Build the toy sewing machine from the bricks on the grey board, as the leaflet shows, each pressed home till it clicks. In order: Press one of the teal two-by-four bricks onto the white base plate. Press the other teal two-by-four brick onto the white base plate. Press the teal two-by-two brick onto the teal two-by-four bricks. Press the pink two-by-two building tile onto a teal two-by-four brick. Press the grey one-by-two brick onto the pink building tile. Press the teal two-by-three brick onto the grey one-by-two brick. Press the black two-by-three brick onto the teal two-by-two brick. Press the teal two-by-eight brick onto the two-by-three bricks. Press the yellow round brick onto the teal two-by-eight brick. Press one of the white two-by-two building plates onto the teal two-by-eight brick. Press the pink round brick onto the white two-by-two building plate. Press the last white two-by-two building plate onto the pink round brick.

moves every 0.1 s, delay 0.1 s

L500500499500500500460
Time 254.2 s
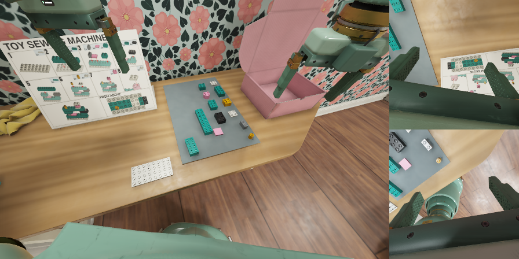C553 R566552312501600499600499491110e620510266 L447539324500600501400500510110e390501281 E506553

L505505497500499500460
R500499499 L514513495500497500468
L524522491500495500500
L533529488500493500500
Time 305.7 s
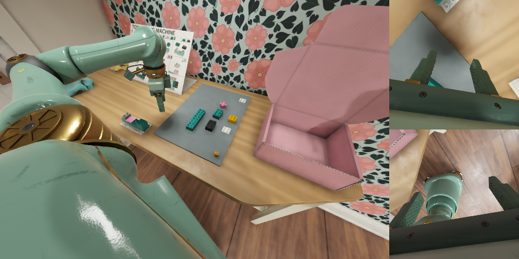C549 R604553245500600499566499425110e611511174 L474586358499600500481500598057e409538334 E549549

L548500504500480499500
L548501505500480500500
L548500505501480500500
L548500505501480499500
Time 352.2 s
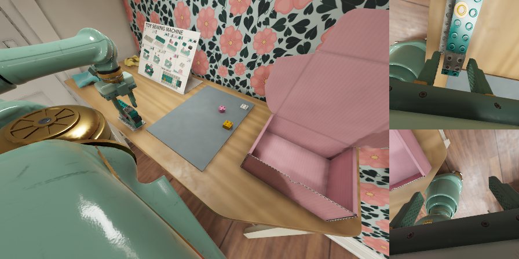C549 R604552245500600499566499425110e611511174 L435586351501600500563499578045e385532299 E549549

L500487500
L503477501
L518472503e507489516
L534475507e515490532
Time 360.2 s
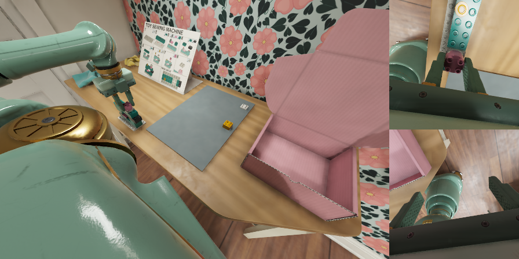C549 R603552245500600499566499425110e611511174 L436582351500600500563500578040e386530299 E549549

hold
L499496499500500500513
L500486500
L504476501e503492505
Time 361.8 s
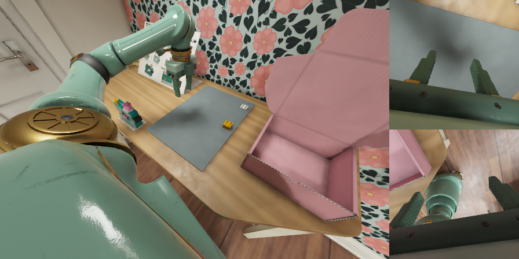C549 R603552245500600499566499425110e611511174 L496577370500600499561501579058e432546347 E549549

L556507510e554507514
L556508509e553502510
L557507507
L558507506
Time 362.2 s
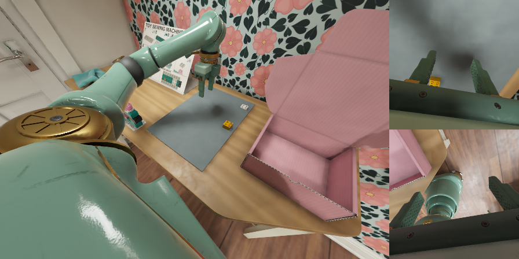C549 R604552245500600499566499425110e611511174 L520581374499600499561501579058e455549351 E549549

L558507506
L557508505501499499500
L557508505
L555510506
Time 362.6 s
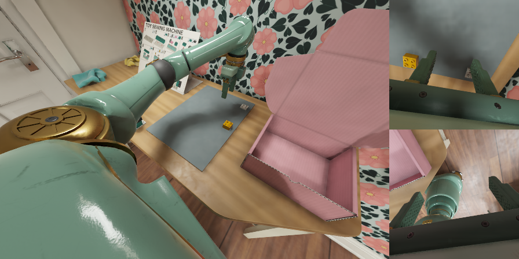C549 R604552245500600499566499425110e611511174 L544584376499600498560502580058e481550348 E549549

L549512505502500499500
L541514503
L527515502
L516514502
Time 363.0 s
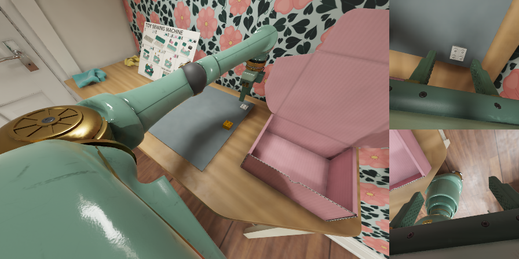C549 R603552245500600499566499425110e611511174 L561590377499600498560502580058e502548339 E549549

L507508503
L502502502
hold
hold
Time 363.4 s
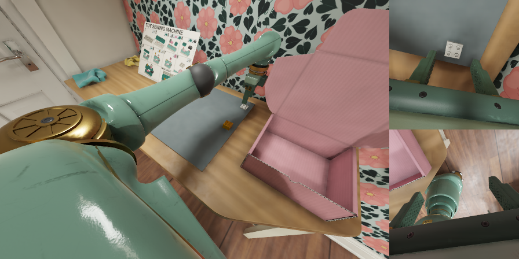C549 R604552245500600499566499425110e611511174 L563593378500600500561500580058e504548337 E549549

L499515499501499500488
L499529498
L499527499
L500516500
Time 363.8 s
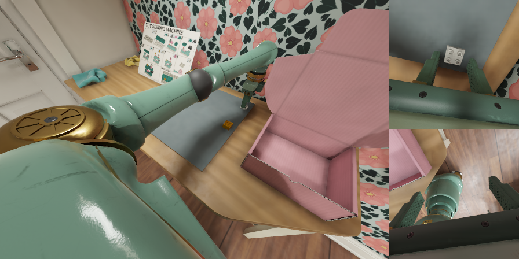C549 R603552245500600499566499425110e611511174 L563601378500600500560500580046e503552337 E549549

L500507499
L500503499
hold
hold
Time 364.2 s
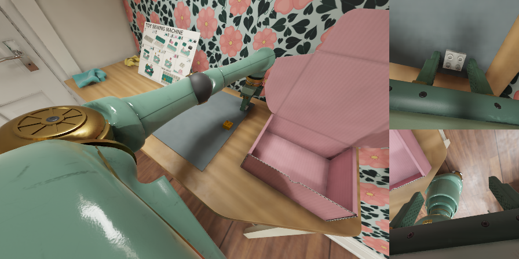C549 R604552245500600499566499425110e611511174 L563604378500600500560500580046e503554337 E549549

L500499500500500500474
hold
hold
L499499499
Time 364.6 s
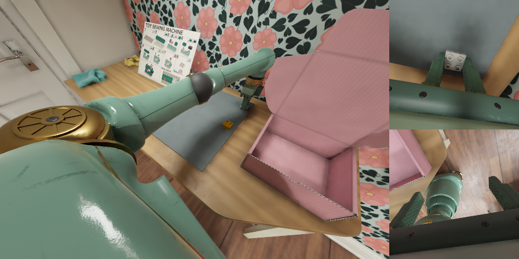C549 R604552245500600499566499425110e611511174 L563604378500600500560500580031e503553337 E549549

hold
hold
hold
L499487500
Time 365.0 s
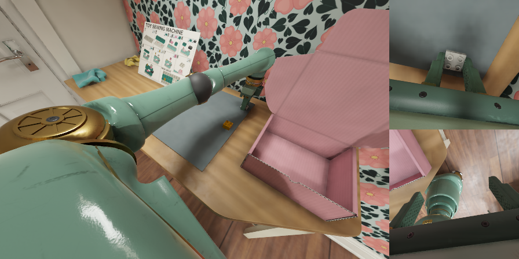C549 R604552245500600499566499425110e611511174 L563604378500600500560500580031e503554337 E549549

L496474500
L485464500
L472462500
L459467501
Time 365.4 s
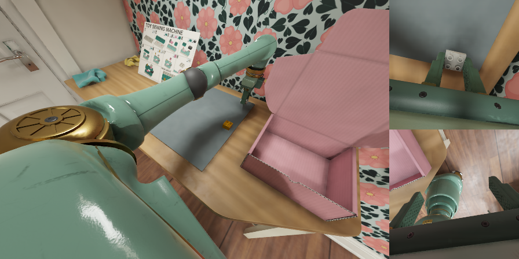C549 R603552245500600499566499425110e611511174 L557590378500600501560499580031e495551342 E549549

L451476501499501501500
L446484501
L445489500
L444492500
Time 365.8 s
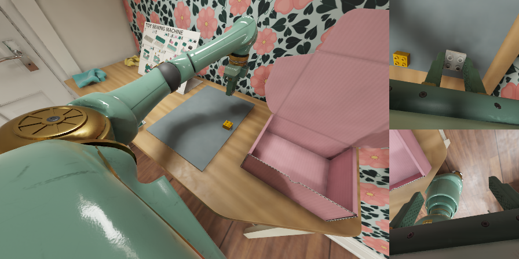C549 R604552245500600499566499425110e611511174 L536582378501600502561498580031e473551350 E549549

L444493500
L445493499
L445492498499501501500
L445492495
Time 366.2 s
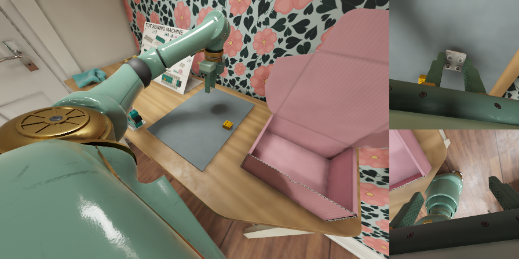C549 R604552245500600499566499425110e611511174 L513579378500600502561499579031e449548351 E549549

L445492493
L446493490
L446492487
L447492484
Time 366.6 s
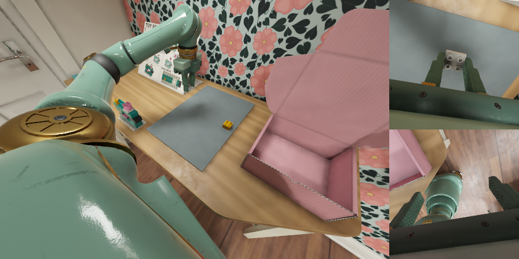C549 R604552245500600499566499425110e611511174 L490576374500600502561499579031e427543345 E549549

L447492482
L448493480499501500500
L449492479
L450492478
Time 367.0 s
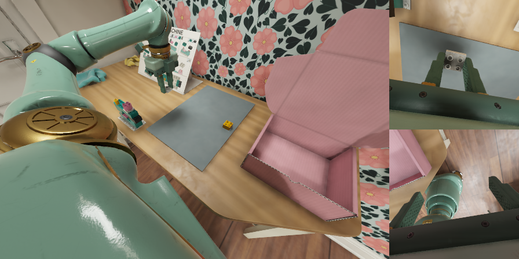C549 R604552245500600499566499425110e611511174 L471573367500600502562499578031e411536335 E549549

L449493477
L449494476e467484452
L451497477e471490451
L456502480e477497456
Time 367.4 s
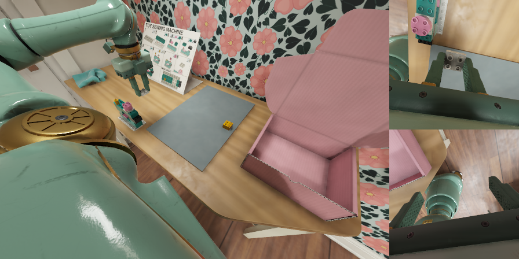C549 R604552245500600499566499425110e611511174 L450571358500600502562499578031e394526316 E549549

L463507483499501501500e483502464
L475511489
L486513494
L494509497
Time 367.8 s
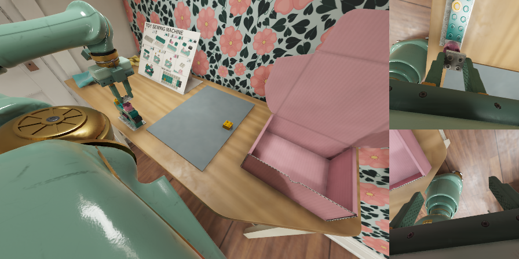C549 R604552245500600499566499425110e612511174 L436574352500600501563500578031e387526300 E549549

hold
hold
hold
L500503500500500499500
L501506501
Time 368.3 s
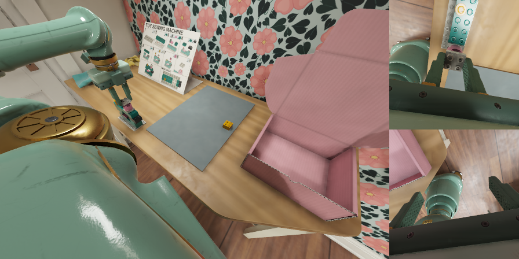C549 R604552245500600499566499425110e611511174 L435576351499600501563500578031e386527299 E549549

L501506500
L500505500
L500506500
L500510500
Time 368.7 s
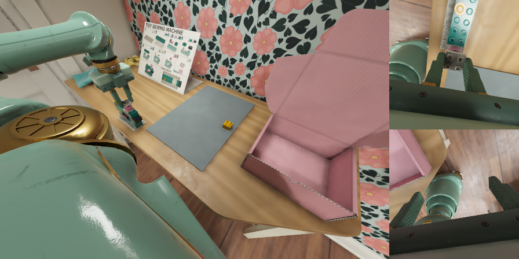C549 R604552245500600499566499425110e611511174 L436578352500600501563499578031e386528299 E549549

L500511500
hold
hold
L500509500
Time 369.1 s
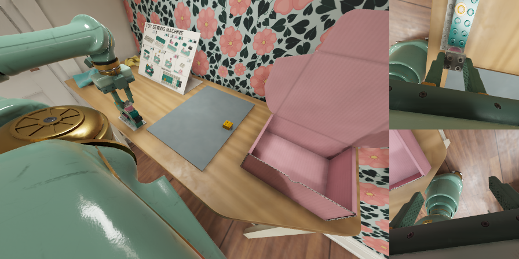C549 R604552245500600499566499425110e611511175 L436579352500600501563499578031e386528299 E549549

L500511500
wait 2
L500506500
L500502500499500500510
L500501500
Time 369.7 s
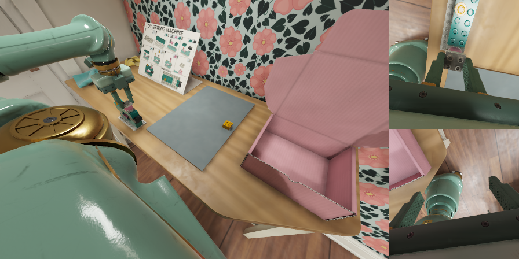C549 R604553245500600499566499425110e611511175 L436579352500600501563499578031e386528299 E549549

L500500500499500500504
hold
L500498500500500500510
L500493500e500501500
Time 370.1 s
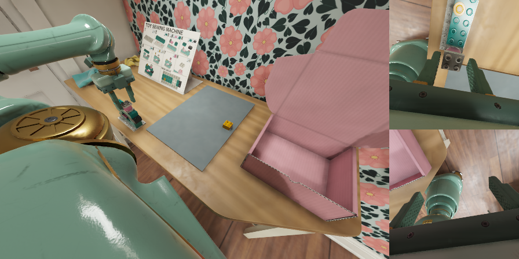C549 R604552245500600499566499425110e611511174 L436579352500600500563500578055e386528299 E549549

L500488499
L500491499
hold
hold
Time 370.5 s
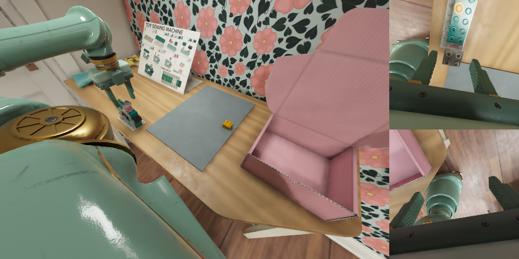C549 R603552245500600499566499425110e611510174 L436576351500600500563500578055e386527299 E549549

L500500500500500500460
L500499500500500500460
L500499500500500500465
hold
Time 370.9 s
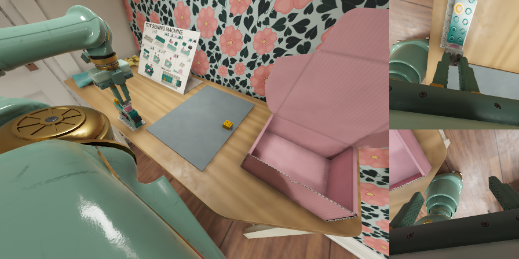C549 R603552245500600499566499425110e611511174 L436576351500600500563500578014e386527299 E549549

hold
L500502500
L500504499
L499506499
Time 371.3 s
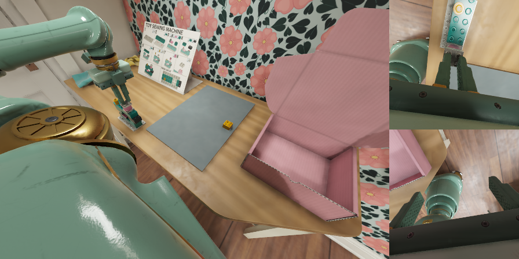C549 R603552245500600499566499425110e611511174 L436576352500600500563500578012e386527299 E549549

L499509499
L499512500
L499515500
hold
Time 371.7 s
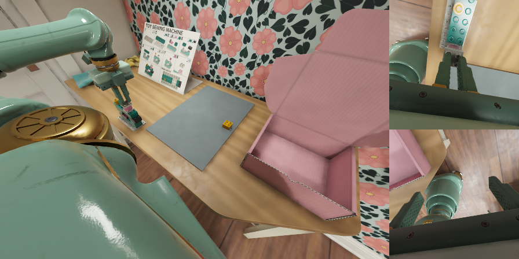C549 R603552245500600499566500425110e611511175 L436576352500600501563499578012e386527300 E549549

hold
L499503500
L499490500e500497500
L500475500
L501464499
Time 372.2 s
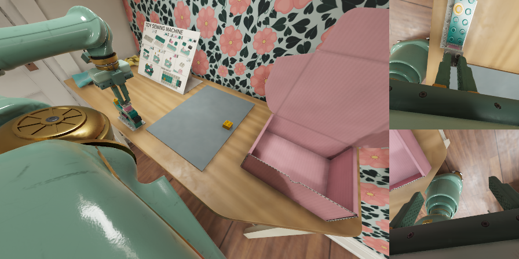C549 R603552245500600499566499425110e611510174 L436574351500600500563500578012e386525299 E549549

L500468499
L500478500
L500489500
L500496500
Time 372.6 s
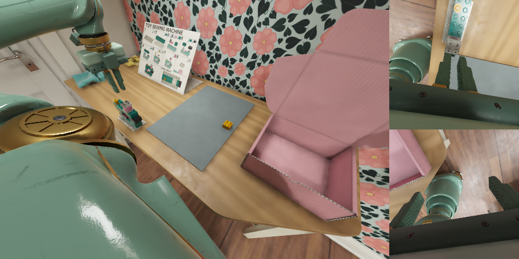C549 R604552245500600499566499425110e611511174 L436562352500600500563500578012e388520299 E549549

hold
hold
L499494500500500500540
L499487499500500500540
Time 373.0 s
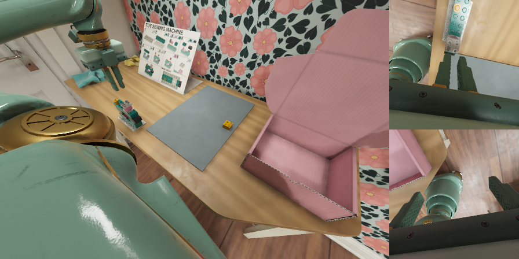C549 R604552245500600499566499425110e611511174 L436562352500600500563500578012e388520299 E549549

L500485499500500500540e502494500
L500486500500500500528e502496501
L500492500
hold
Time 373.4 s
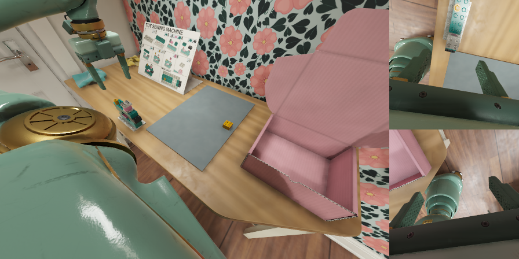C549 R603552245500600499566499425110e611511174 L436556352500600500563500578080e388517299 E549549

hold
hold
hold
hold
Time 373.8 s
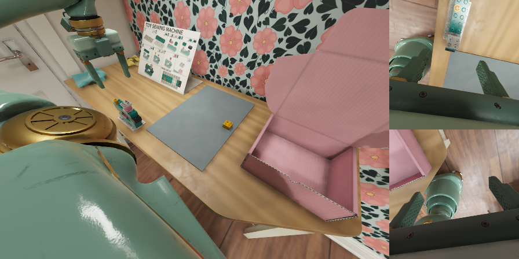C549 R603552245500600499566499425110e611511174 L436555351500600500563500578080e389517299 E549549

hold
hold
hold
hold
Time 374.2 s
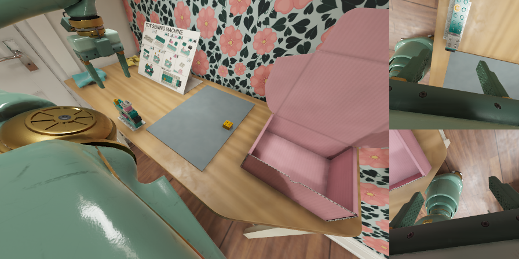C549 R603552245500600499566499425110e611511174 L436555351500600500563500578080e389517299 E549549

done
